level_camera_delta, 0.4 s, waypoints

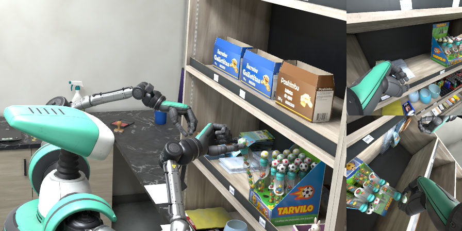R 217 528 1447, 100 -7 0, 0 -7 100, 9, tips 16 30 124, 15 64 126, 7 44 66, -10 42 59, -22 41 54. L 85 621 1790, 37 81 -46, -93 30 -22, 5, tips 15 -37 125, 21 -57 125, 4 -57 125, -13 -57 122, -28 -60 109. Base. Camera 745, 2 30 95, 100 -5 0

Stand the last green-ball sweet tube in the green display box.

R520508503500498491491t500504499i500494499m500500502r500499501l500500500 L500500500500500500501t500500500i500500500m500500500r500500500l500500500 B500500500
